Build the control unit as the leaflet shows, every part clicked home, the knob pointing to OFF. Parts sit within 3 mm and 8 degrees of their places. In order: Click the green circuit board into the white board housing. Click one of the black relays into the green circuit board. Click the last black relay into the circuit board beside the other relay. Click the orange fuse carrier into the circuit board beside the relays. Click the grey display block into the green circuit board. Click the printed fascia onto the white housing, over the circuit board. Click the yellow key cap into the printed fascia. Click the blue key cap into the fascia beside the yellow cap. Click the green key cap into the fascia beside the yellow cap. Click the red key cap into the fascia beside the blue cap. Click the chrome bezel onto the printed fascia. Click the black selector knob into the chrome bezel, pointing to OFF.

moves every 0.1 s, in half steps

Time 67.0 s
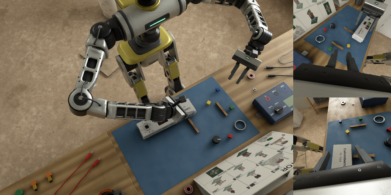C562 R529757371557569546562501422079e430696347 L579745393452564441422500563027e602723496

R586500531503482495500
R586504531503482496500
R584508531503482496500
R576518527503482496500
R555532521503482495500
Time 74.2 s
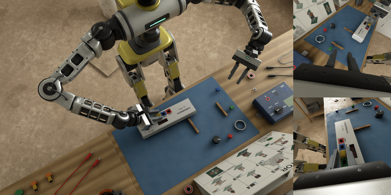C562 R496763363570562535545500411023e396698363 L579745393452564441422500563031e602723496

hold
R500496500 L498502500
R500480498 L487516504500508498500
R501460496500504500500 L476532507500516498500
R502440482500510500500 L471540511500522500500
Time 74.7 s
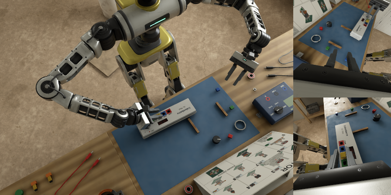C562 R497757362571562534543500410023e394696364 L576750394448565445427500569031e602725496

R500430461500512502500 L471542511502526500500
R499440433500514502500 L471542511502526498500
R500460410500516502500e510486490 L469542510500526498500
R500480398500516502500e520488480 L469542510500528498500
R501494394500514502500e529494475 L473542511502528498500
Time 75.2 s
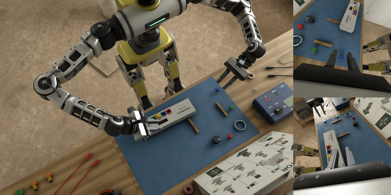C562 R497745340574564523530501405023e395692363 L568761397436566460447500585031e599731491

R501500392500514500500e534500474 L484534507502522498500
R500500396498516500500 L493524505500516498500
R499500412498514502500 L497514504
R499500434500510502500 L500508500500502500500
R499502465
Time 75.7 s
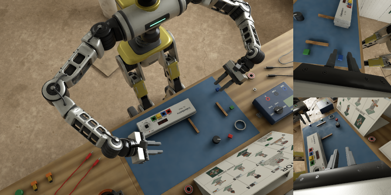C562 R497745317575564515519501402023e404693357 L566766397433566467456500590031e598734487

R500502490
hold
hold
L500510500500502500500
L500522502500504502500
L500524502
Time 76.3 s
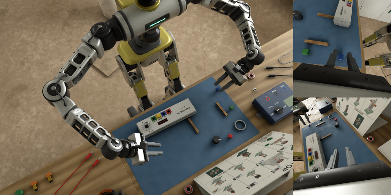C562 R497745317575564515519500402023e404693357 L566768397432566468457500590031e598735487

L500520500
L500512500
hold
hold
hold
L500500498500500500469
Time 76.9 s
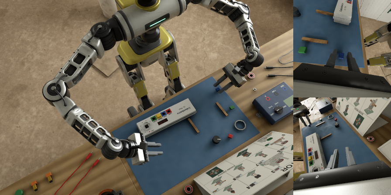C562 R497745317575564515519500402023e404693357 L566771398432566468458500591031e597736487

hold
L500500500
hold
L500490500
L500472500502500498500
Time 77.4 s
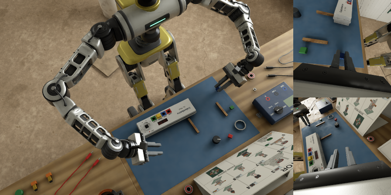C562 R497745317575564515519500402023e404693357 L566769397432566468457499591014e597735487

L489452494505500497500
L470438486507498497500
L442442472507498497500
L416460461506500499500
L398480451508500500500
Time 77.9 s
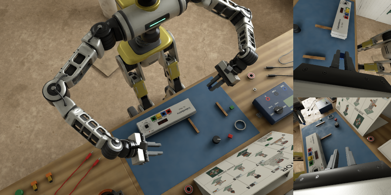C562 R497745317575564515519500402023e404693357 L552756390433569472457495590014e599735477

L393492446509498498500
L391498445507498497500
L390500447507498497500
L392500448507498497500
L392500448507498497500e438512410
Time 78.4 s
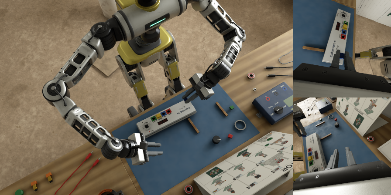C562 R497745317575564515519500402023e404693357 L522756375436573477456489589014e588740452

L398502451507498497500e433508417
L405502455507498497500
L420500462507498497500
L437500469507498497500
L459506480506498499500
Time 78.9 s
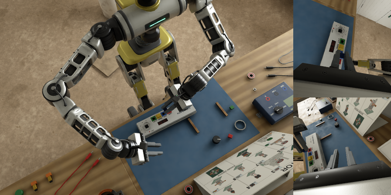C562 R497745317575564515519500402023e404693357 L500756364438576481454484587014e573739433

L482514490506498499500
L496514497
L500510500
hold
hold
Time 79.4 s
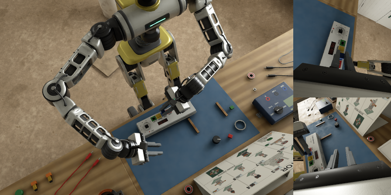C562 R497745317575564515519500402023e404693357 L499759364438577482453482587014e570739431

hold
L500510500
L498516500
L497512495
L496504491498500502500
L497502493485498505500
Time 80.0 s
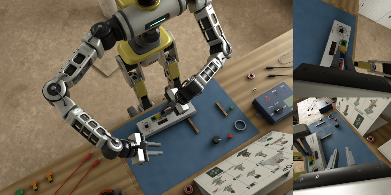C562 R497745317575564515519500402023e404693357 L499761363438576482453482587014e570740431

L500500498472498509500
L502500502471504511500
L501502504478512510500
L500506502485506505500
L500510502492498500500
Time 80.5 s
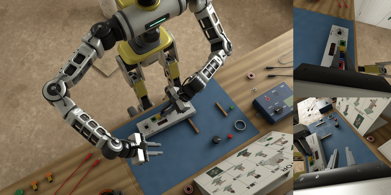C562 R497745317575564515519500402023e404693357 L499762363432566469457498590014e573745439

L500508502496496499500
hold
hold
L500518500
L500530500
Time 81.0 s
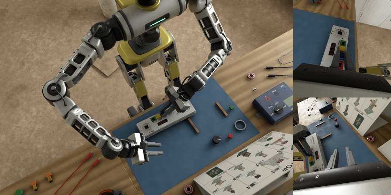C562 R497745317575564515519500402023e404693357 L499762363432565466456500590014e573746441

L500530500
L500528502
L500518502
L500506502
L500504502
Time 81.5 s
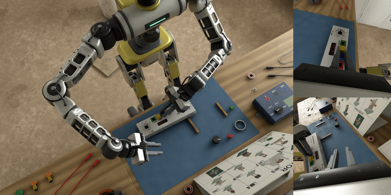C562 R497745317575564515519500402023e404693357 L499762363432565466456500590014e573746441

hold
hold
hold
R500500500500500500509 L500504502502500498510
L500504502502500498508
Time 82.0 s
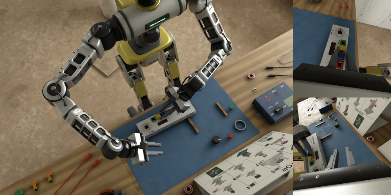C562 R497745317575564515519500402031e404693357 L499763364432566467456500590024e573746441

L500500500
L500498500500500500500
R502500500 L500496500
R516504509500498500500 L500482500
R535508521500494500500 L502462498500498500500
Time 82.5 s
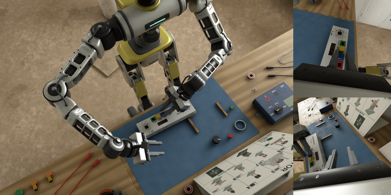C562 R499746319575564516520500402032e405693356 L499760363433566467456500590022e573745440

R554512535500492498500 L512444502500494500500
R570514547500492498500 L525436509500490500500e518488500
R583516553500492500500 L544444515500488500500
R591518557500490500500 L559460520500490500500
R590520559500490498500e564502474 L569476522500490502500
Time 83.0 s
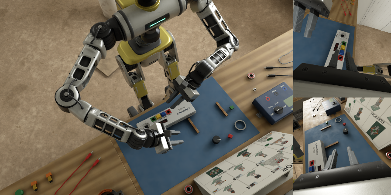C562 R520750332574563522529500404032e416695351 L509746367436566460448500585022e580742442

R590520559500490498500 L571486524500490502500
R591518557500492498500 L572494527500490500500
R591518557500492498500 L575500525500490500500
R590518559500490498500 L575502525500490500500
R590518559500490498500 L575500525500490500500
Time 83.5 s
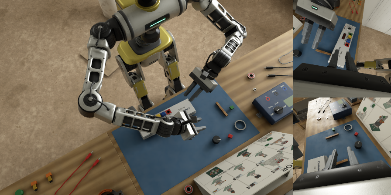C562 R545755349573562529537500407032e436697347 L529745375440565454439500579022e591740457

R591518557500492498500 L573500525500490500500
R591520557500492498500 L573500525500490500500
R591518557500492498500e592510510 L575500525500490500500
R588518558500490500500 L575500525500490502500
R585516554498490500500 L574502527500490502500e516484560
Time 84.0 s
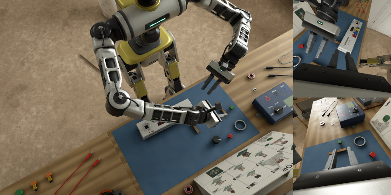C562 R569760365570561536545501411032e460701349 L550745382444565448432500573022e598735474

R580518551500492498500 L574502527500490500500e513484558
R567514544500492498500 L573500525500488500500
R550512535500492498500 L573500525500488500500
R529514520500492498500 L575500525500490500500
R511518506 L573500525500490500500
